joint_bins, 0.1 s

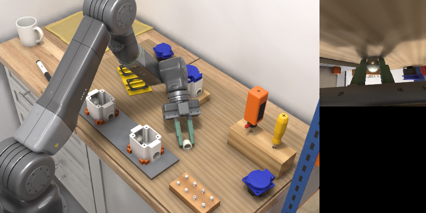R joints -13 59 83 -36 80 -28, 533 -79 29, -37 -67 -64, 87 -49 0, 24. Torso joints 487. Base. Camera -132 -709 991, 49 56 -67, 75 -66 1

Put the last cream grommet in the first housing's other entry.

128 128 128 128 128 128 91 128 128 128 128
